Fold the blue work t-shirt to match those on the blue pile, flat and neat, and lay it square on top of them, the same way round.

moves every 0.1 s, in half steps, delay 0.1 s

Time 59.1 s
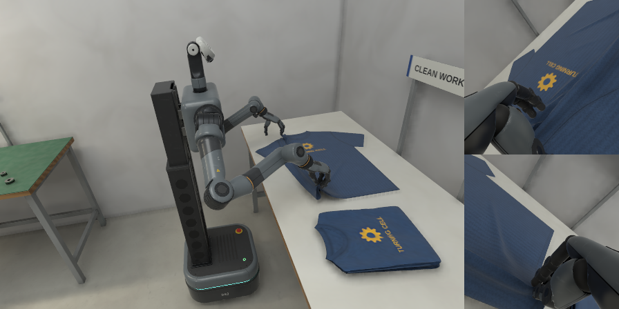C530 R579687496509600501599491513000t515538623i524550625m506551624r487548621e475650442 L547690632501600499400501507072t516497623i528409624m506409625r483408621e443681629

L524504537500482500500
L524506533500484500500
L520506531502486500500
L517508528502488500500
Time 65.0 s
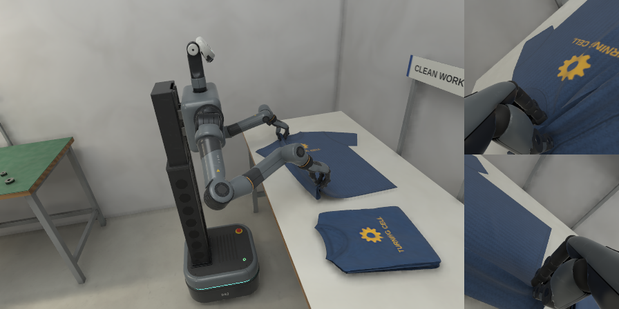C530 R579687495509600501599491513000t515538623i524550625m506551624r487548621e475650442 L561707642500600500401500487007t517468625i524444626m506445625r487443621e452682629

L500500500t500496499i500504499m500506500r500505500
Lt501488497i499507498m500503498r501506500
Lt503473491i499515494m500507496
Lt505461483i498523489m500510493
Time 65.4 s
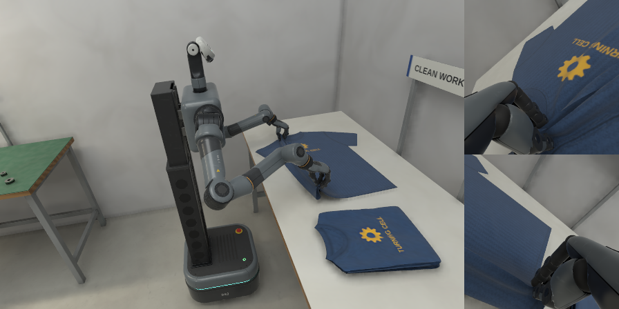C530 R579687495509600501599491513000t515538623i524550625m506551624r487548621e475650442 L561707642500600500401500487004t516469625i524448625m506448626r487449621e452682629

Lt506458480i498525488m500512493
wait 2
L500498502
L500496502
L498492502
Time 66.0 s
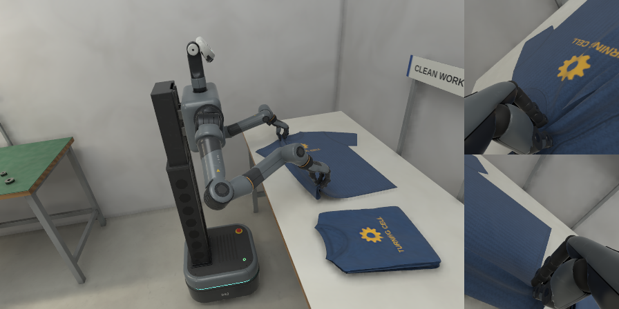C530 R579687496509600501599491513000t515538623i524550625m506551624r487548621e475650442 L561707642500600500401500487002t516466625i524448626m506448625r487451621e452682629

L498490504
L498490504
L498488504
L498488504
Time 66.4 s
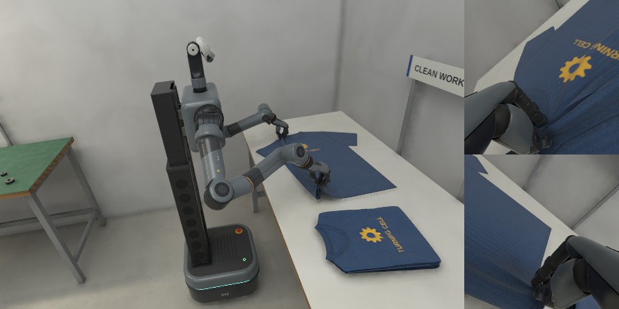C530 R579687496509600501599491513000t515538623i524550625m506551624r487548621e475650442 L561705642500600500401500487002t516466625i524448626m506448625r487451621e452682629

L498490502
L498490502
L498490502
hold
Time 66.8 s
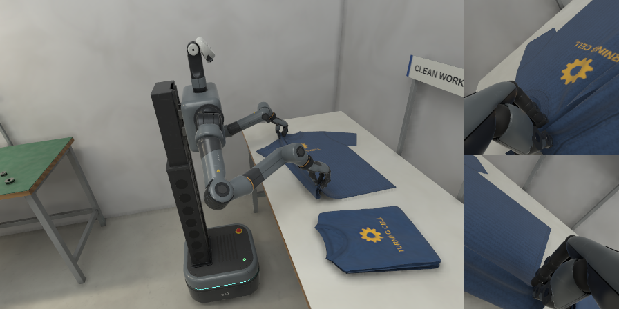C530 R579687496509600501599491513000t515538623i524550625m506551624r487548621e475650442 L560703643500600500401500487002t516466625i524448626m506448625r487451622e452682630

hold
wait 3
L500494500
L498492500
L498490500
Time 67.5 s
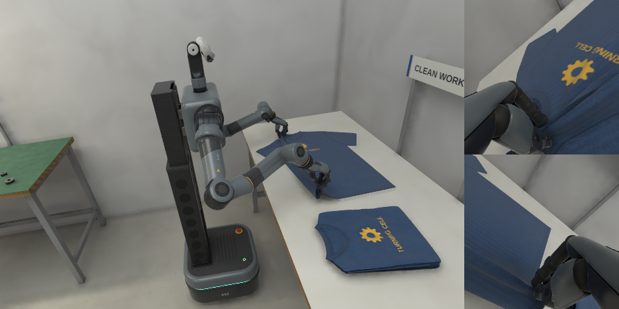C530 R579687496509600501599491513000t515538623i524550625m506551624r487548621e475650442 L560702644500600500401500487002t516466625i524448625m506448625r487451622e452682630

L498488500
L498484500
L498484500
L498484500
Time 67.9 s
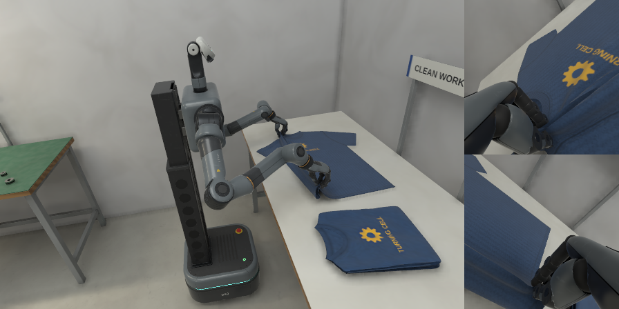C530 R579687496509600501599491513000t515538623i524550625m506551624r487548621e475650442 L560701644500600500401500487002t516466625i524448625m506448625r487451622e452682630

L498484500
L498484500
L498484498
L498484498
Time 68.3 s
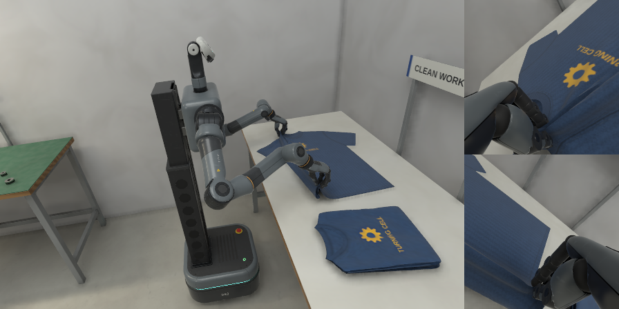C530 R579687496509600501599491513000t515538623i524550625m506551624r487548621e475650442 L559700645500600500401500487002t516466625i524448625m506448625r487451621e452682631

hold
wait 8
R496500498 L499484496
R496500500 L499482496
R496498501 L498480498
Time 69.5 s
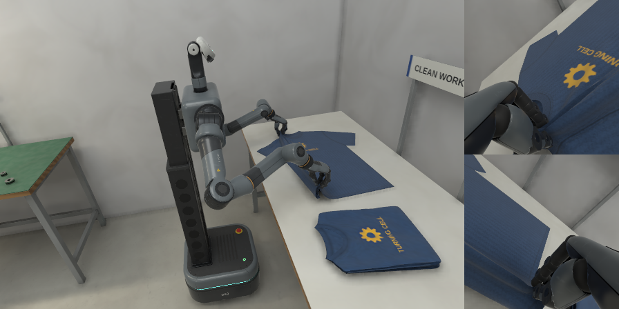C530 R579687496509600501599491513000t515538623i524550625m506551624r487548621e475650442 L559700645500600500401500487002t515466625i524448625m506448625r487451621e452682631

R498498502 L500478498
R498500504 L500476498
R496500503 L499472496
R496498501 L499470496t507459480
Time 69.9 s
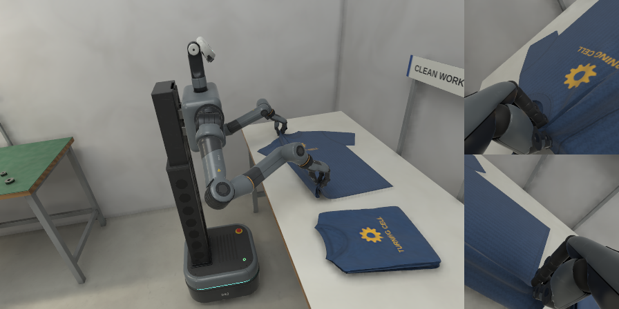C530 R579688497509600501599491513000t515538623i524550625m506551624r487548621e475650443 L559699645499600500401499487002t515467625i524448625m506447625r487451621e452682631

R496498501 L500470496m500513493
R496498501 L500470496
L499470494
hold
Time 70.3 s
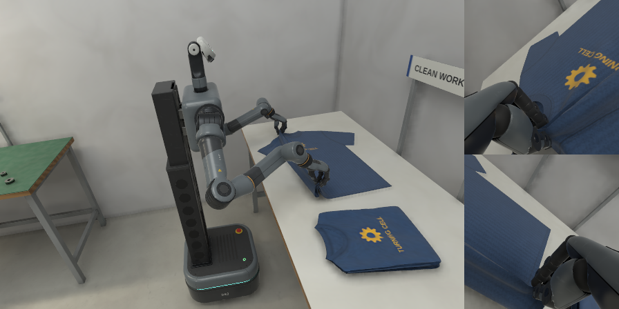C530 R579687499509600501599491513000t515538623i524550625m506551624r487548621e476651443 L559698646499600500401499487002t514466625i524448625m506447626r487451622e452682631

L501472492
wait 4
R495498495
R493498493
R493498491
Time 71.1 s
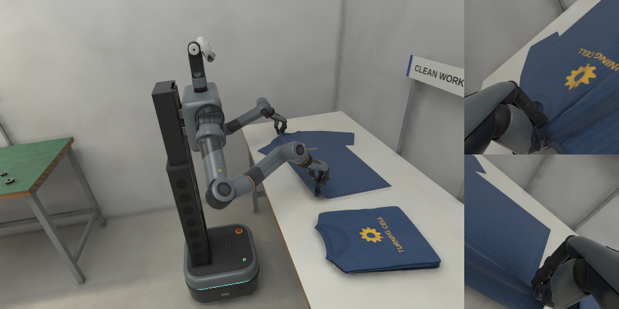C530 R579687499509600501599491513000t515538623i524550625m506551624r487548621e476651443 L559697646499600500401499487002t513466624i524448625m506447626r487451622e452682631

hold
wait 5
L501472494
L501470494
L499466494
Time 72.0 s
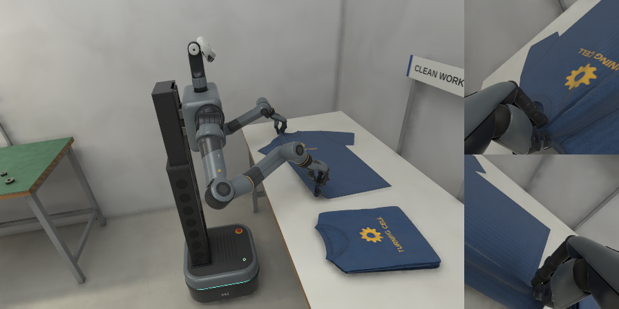C530 R579687498509600501599491513000t515538623i524550625m506551624r487548621e475651443 L559697646499600500401499487002t513466624i524448625m506447626r487451622e453682632

L499466494
L500468496
L500464496
L501462494
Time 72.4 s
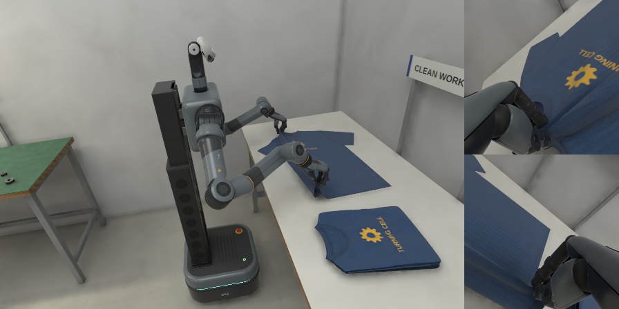C530 R579687498509600501599491513000t515538623i524550625m506551624r487548621e475651443 L558696646499600499401499487002t513466624i524448625m506447626r487450622e453682632

L499464496
L499466496
R496498498 L499466496
hold
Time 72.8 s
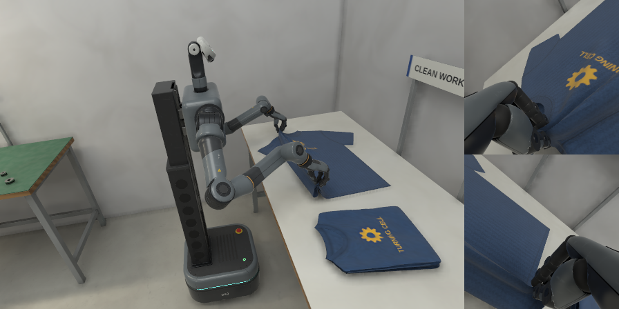C530 R579687498509600501599491513000t515538623i524550625m506551624r487548621e475651443 L558695646499600499401499487001t513465624i524449625m506446627r487451622e453682632

hold
hold
hold
hold
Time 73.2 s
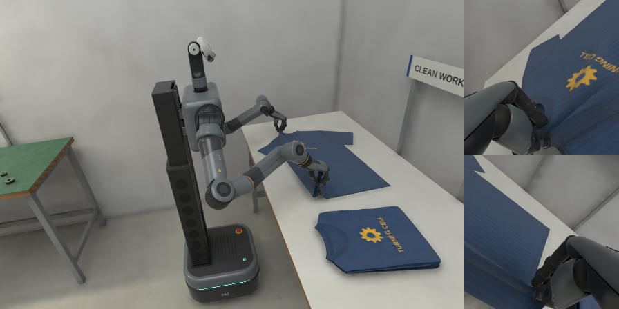C530 R579687498509600501599491513000t515538623i524550625m506551624r487548621e476651443 L558694646499600499401499487001t512465624i524449625m506445627r487451622e453682632

hold
hold
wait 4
R493500495 L497480496
R489500495 L493486495
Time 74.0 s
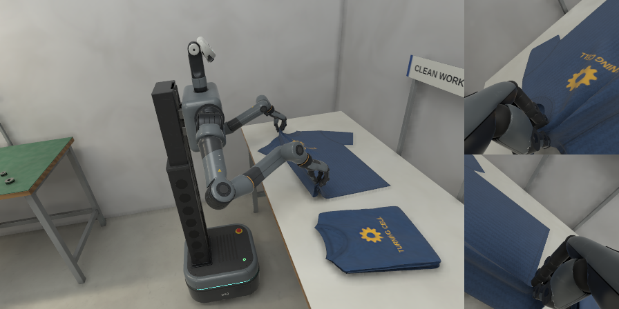C530 R579687498509600501599491513000t515538623i524550625m506551624r487548621e476651443 L558694646499600499401499487001t512465624i524449625m506445627r487451622e454682632

R488498497 L488490497
R488498499 L486496496
R488500501 L486500498
R486502502 L482504500
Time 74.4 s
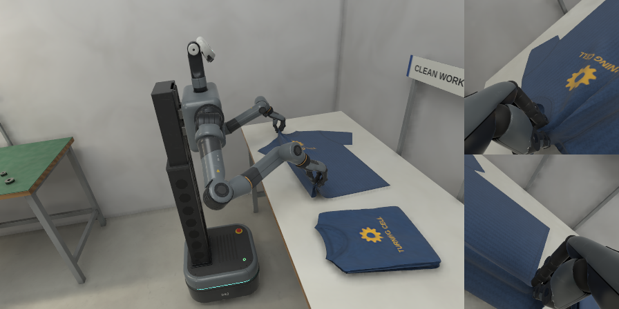C530 R577688498509600501599491513000t515538623i524550625m506551624r487548621e474651443 L556695646500600500401500487001t512465624i524449625m506445627r487451622e451682632

R485502504 L478508501
R485500504 L476510501
R486500502 L476512501
R486502502 L476514499
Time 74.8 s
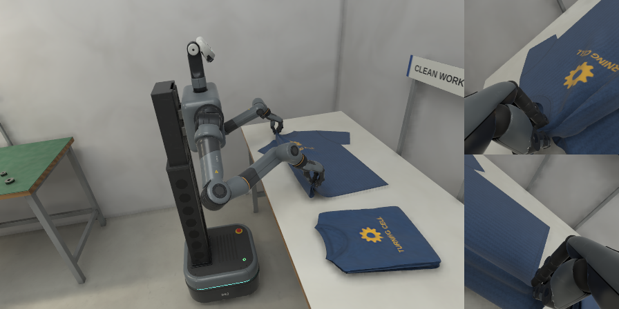C530 R574688499509600501599491513000t515538623i524550625m506551624r487548621e472651443 L552698646501600500401501487001t512465624i524449625m506445627r487451622e447681631

R485502504 L476514499
R485500504 L476514501
R486500502 L474516501
R486502502 L474518499
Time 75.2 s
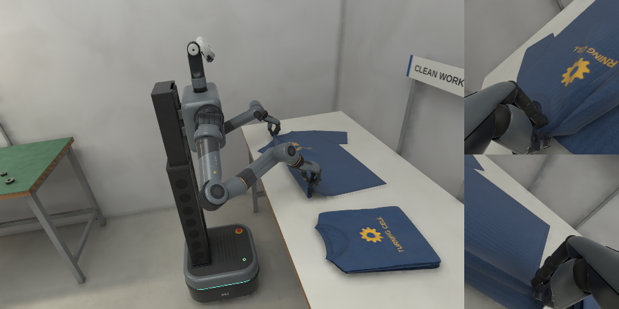C530 R571689500509600501599491513000t515538623i524550625m506551624r487548621e470651443 L548701646501600500401501487001t512465624i524449625m506445627r487451622e441681629

R485500504 L474516499
R487500504 L474512499
R488500503 L472510497
R488500501 L470508496
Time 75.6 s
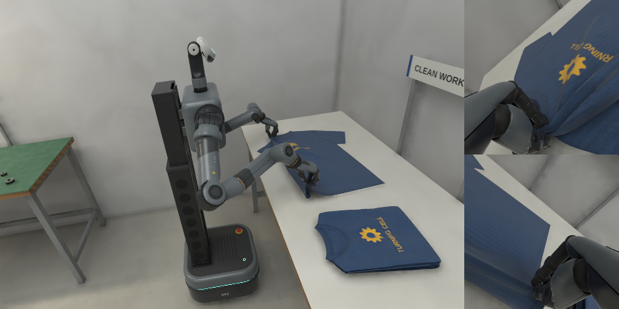C530 R569690501509600501599491513000t515538623i524550625m506551624r487548621e468651443 L545704646502600500401502487002t512465624i524449625m506444627r487451622e436680627

R488498501 L470506496
R488498503 L470504496
L472504497
hold
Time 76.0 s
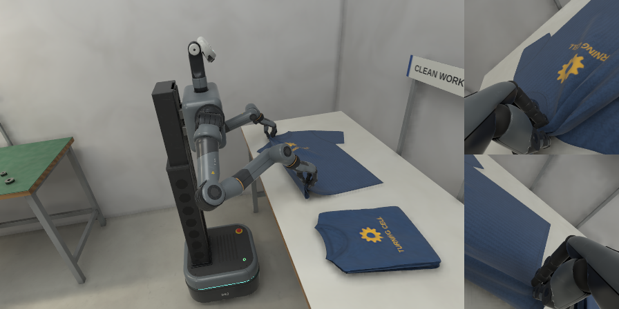C530 R567690502508600501599492513000t515538623i524550625m506551624r487548621e466651443 L543704646503600500401503488002t512465624i524448625m506443627r487451622e433679626

hold
hold
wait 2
R492494499
R492492501
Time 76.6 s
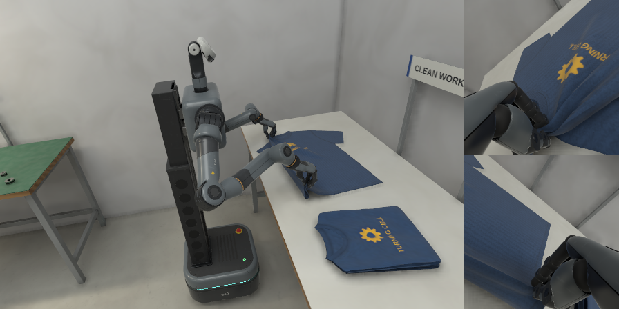C530 R567690502508600501599492513000t515538623i524550625m506551624r487548621e466652443 L542704646503600500401503488002t512465624i524448625m506443627r487451622e432679626

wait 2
R494498497
hold
L480502498
L478502497
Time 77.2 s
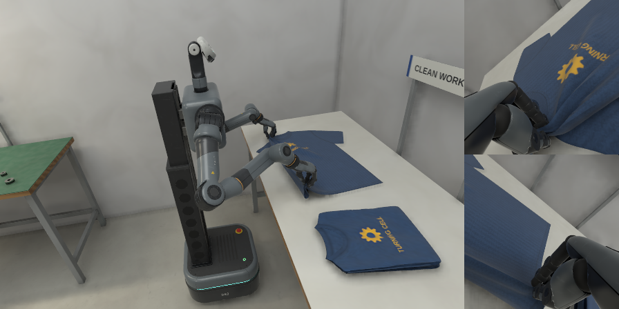C530 R567690502508600501599491513000t515538623i524550625m506551624r487548621e466651443 L542704646503600500401503487002t512465624i524448625m506443627r487451622e432679626

L476504497
L474504497
L472504497
L472504497
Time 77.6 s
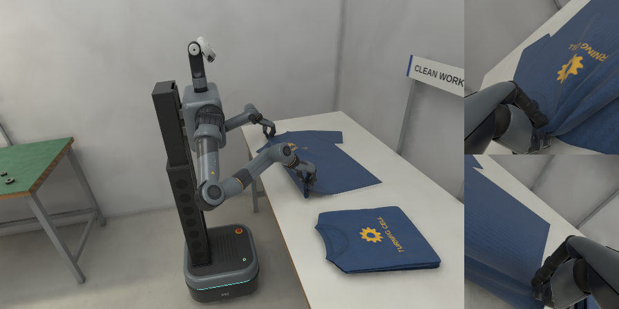C530 R567690502508600501599492513000t515538623i524550625m506551624r487548621e466651443 L541704646503600500401503487002t512465624i524448625m506443627r487451622e431679626

L472504497
L472504497
L474504497
L476504497
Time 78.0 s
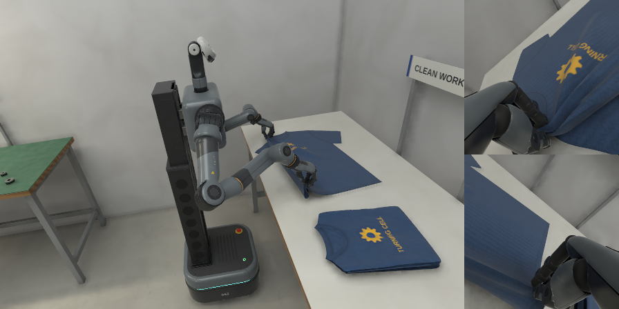C530 R567690502508600501599492513000t515538623i524550625m506551624r487548621e466651443 L539704646503600500401503487002t512465624i524448625m506443627r487451622e429678625

hold
hold
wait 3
L488500499
L498496500
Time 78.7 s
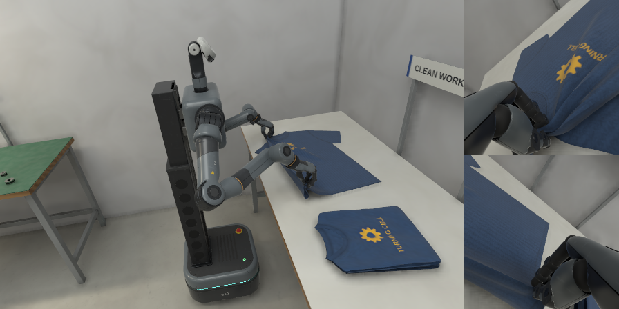C530 R567690502508600501599492513000t515538623i524550625m506551624r487548621e466651443 L538704645503600500401503488002t512465624i524448625m506443627r487451622e428678625

L506494501
L512494501
L520494500
L526496501
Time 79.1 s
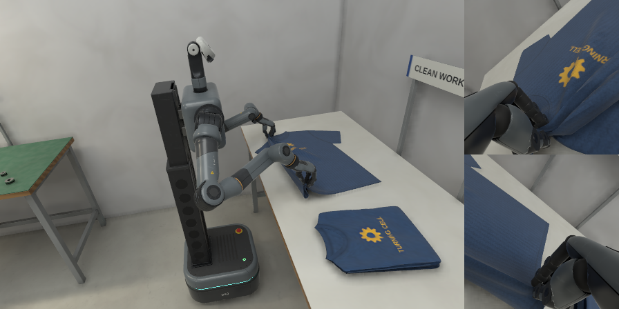C530 R566690502509600501599491513000t515538623i524550625m506551624r487548621e466651443 L541703646502600500401502487001t512464624i524449625m506444627r487451622e432679626

L530498502
L532502500
L534504500
L534504500
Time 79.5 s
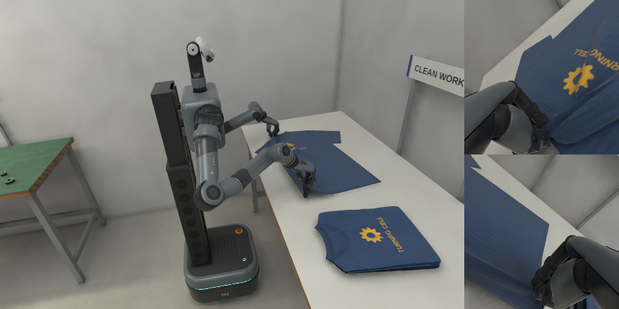C530 R566689502509600501599491513000t515538623i524550625m506551624r487548621e466651443 L548702646500600500401500487001t512464624i524449625m506445626r487451622e440681629

L531504498
L529504497
L525504497
L518506498
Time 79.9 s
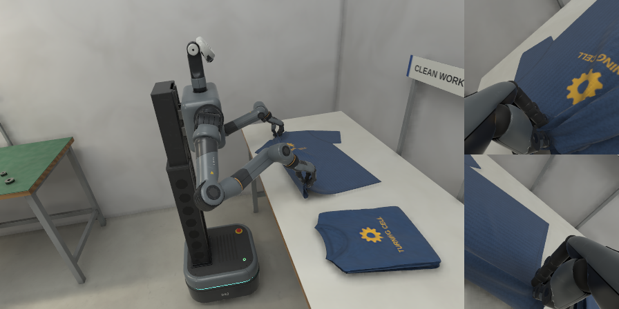C530 R566690502509600501599491513000t515538623i524550625m506551624r487548621e466651443 L555703646500600500401500487001t512464624i524449625m506445626r487451622e447682630

L510504499
L504502500
hold
hold
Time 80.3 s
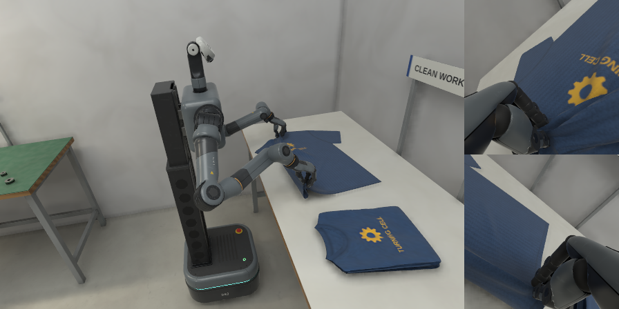C530 R566689502509600501599491513000t515538623i524550625m506551624r487548621e466651443 L558704645500600500401500487001t512464624i524449625m506445626r487451622e449682630

L498500502
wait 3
L500500500t509461481
Lt508468486i499518492m500511494r500497500
Lt505491496i501495500m500494498r499485501
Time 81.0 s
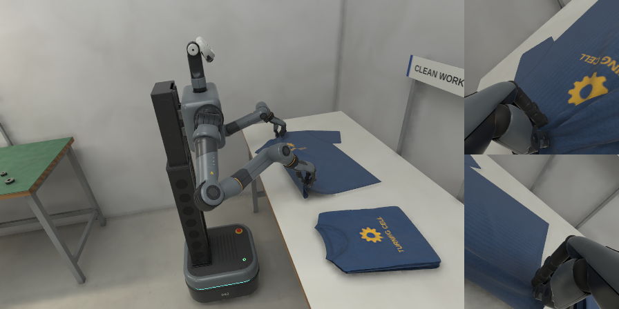C530 R566689502509600501599491513000t515538623i524550625m506551624r487548621e466651443 L558704646500600500401500487001t512464624i524449625m506445626r487451622e449682630

Lt504518500i502474500m500479499r497470500
Lt504528500i503469500m500475499
Lt503530500i502477499m500479499r499486499
Lt501515499i501488498m500489499r499491499
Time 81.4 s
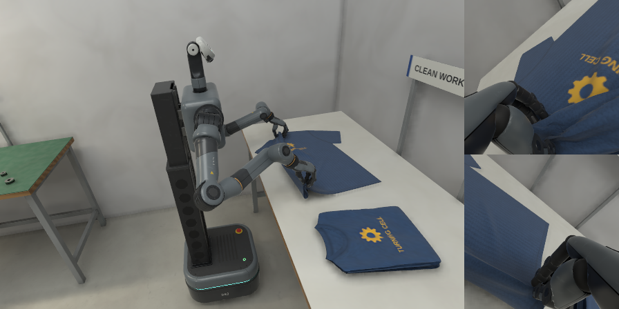C530 R566689502509600501599491513000t515538623i524550625m506551624r487548621e466651443 L558704646500600500401500487043t516483624i526423626m506423625r485423622e449682630

Lt500504499i500496499
L500500498
Lt500499500
hold
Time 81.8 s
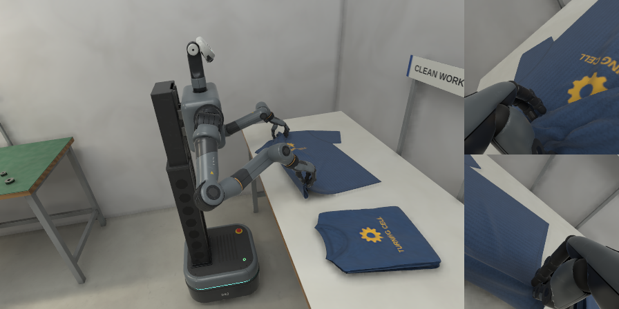C530 R566689502509600501599491513000t515538623i524550625m506551624r487548621e466651443 L558704645500600500401500487059t517491623i527416624m506416624r484416621e449682630

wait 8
L500496500
L498490500500498500500
L498482500500494500500
L498480500500492500500
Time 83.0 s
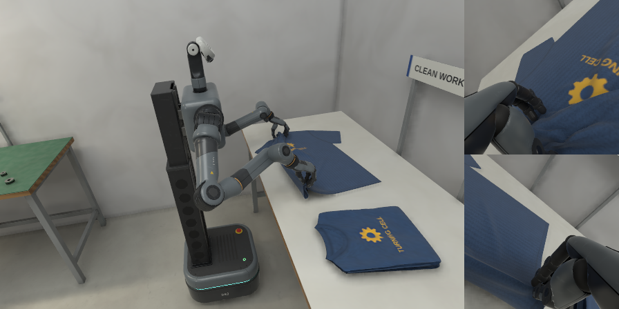C530 R566689502509600501599491513000t515538623i524550625m506551624r487548621e466651443 L557702645500600500401500486058t517491623i527416625m506416624r484416621e449682630

L496478500500494500500
L496476500500494500500
L498474500500492500500
L498474498500492500500
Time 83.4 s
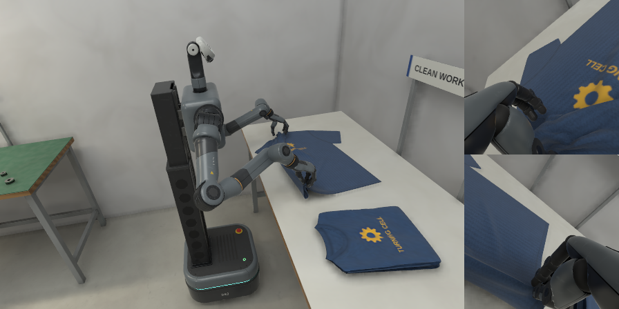C530 R566689502509600501599491513000t515538623i524550625m506551624r487548621e466651443 L557697645500600500402500480058t517491623i527416625m506416624r484416621e450682630

L496476498500494500500
L496478500500494500500e507498509
L498478500500494502500e506498513
L498482500500494502500
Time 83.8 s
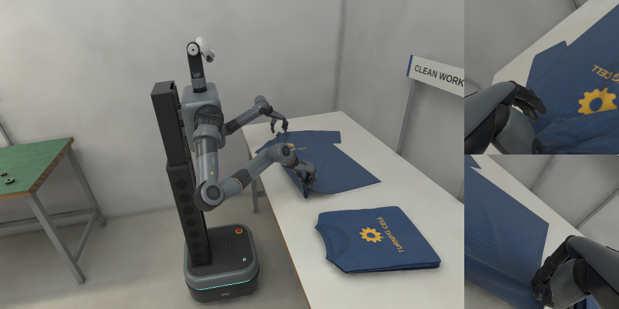C530 R566690502509600501599491513000t515538623i524550625m506551624r487548621e466651443 L556692645500600500403500475058t517490623i527416625m506416624r484416621e452682630

L498490498
L500496498
hold
hold
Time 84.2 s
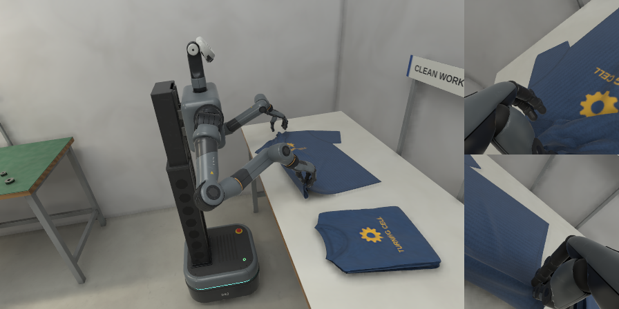C530 R566690502509600501599491513000t515538623i524550625m506551624r487548621e466651443 L556690645500600500404500473058t517490623i527416625m506416624r484416621e453682630

L500500500
hold
L500500500
L502500500
R504500500 L504500500 B498500501
R506500501 L506500501 B497500501
R506498501 L506500501 B496500500
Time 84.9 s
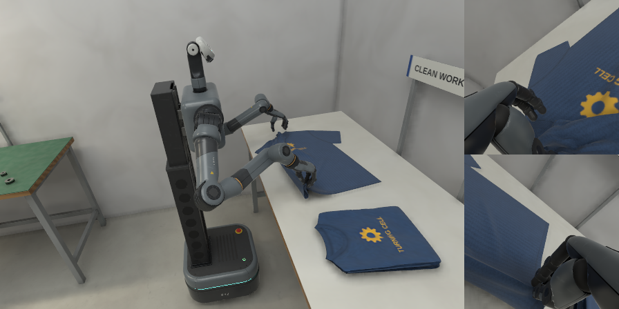C530 R566690502509600501599491513000t515538623i524550625m506551624r487548621e466651443 L556690645499600500404499473058t517490623i527416625m506416624r484416621e454682631

R508498501 L508500501 B496500500
R512500501 L510500501 B495500500
R514500502 L514498502 B493500500
R514500502 L516498502 B492500500
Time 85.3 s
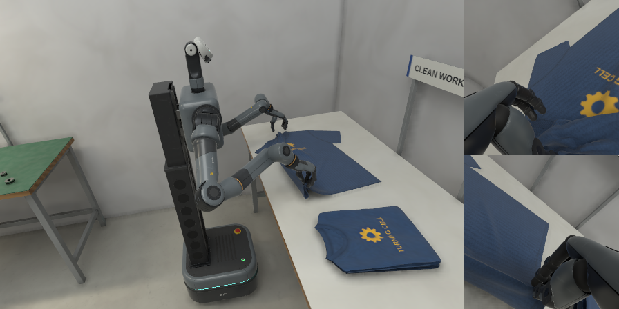C530 R567689502509600501599491513000t515538623i524550625m506551624r487548621e466652443 L556690645499600500404499473058t517490623i527416625m506416624r484416621e453682631

R514500502 L514500502 B492500500
R518500502 L518500502 B491500500
R522500503 L522500503 B490500500
R522500503 L522500503 B489500500
